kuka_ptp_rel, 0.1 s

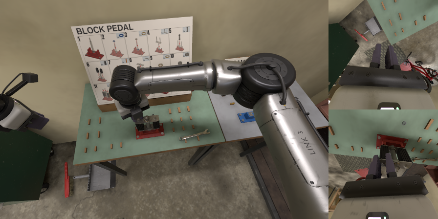R joints 92 9 -97 92 92 -84 63, 484 56 138, 0 0 -100, 34 -94 0, 15. L joints 109 69 -106 115 96 -79 5, 470 345 203, 13 -11 -98, -65 -76 0, 15. Torso joints 276. Base. Head -8 60. Camera 226 -10 608, 49 -7 -87, -14 -99 0

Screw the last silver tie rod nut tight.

R: PTP_REL {A1 -1.66, A2 -0.40, A3 -0.29, A4 -0.14, A5 -1.60, A6 0.42, A7 -12.27}
L: PTP_REL {A1 -1.31, A2 0.11, A3 -0.74, A4 0.28, A5 -1.30, A6 1.59, A7 0.16}
SET_torso({t1 13.9})
